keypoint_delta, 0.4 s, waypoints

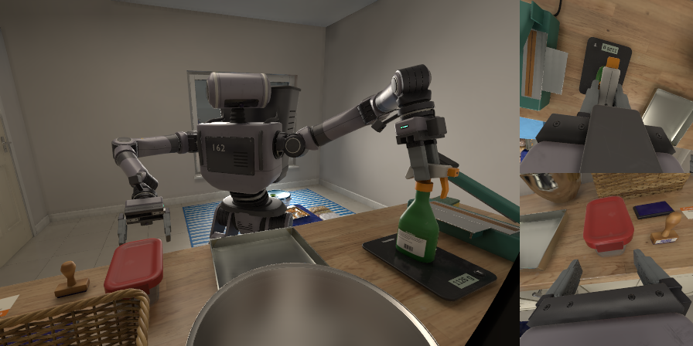R -294 309 559, 33 47 -82, -92 -3 -39, 94. L 365 140 521, 14 95 -27, -89 0 -45, 28. Camera 358, 0 25 97, 100 2 0

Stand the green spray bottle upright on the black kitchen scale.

R497507497502493497501501500 L501504499507500506489500497
